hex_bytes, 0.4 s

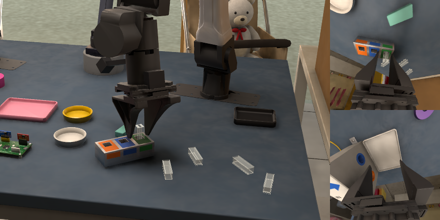R -539 364 1013, -3 100 -1, 97 3 -25, 75. L -35 441 876, 10 96 -24, 89 2 46, 32. Camera 485, 1 42 91, 100 -3 0

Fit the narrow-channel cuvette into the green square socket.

8008008008008008000007858046397D881B80C924
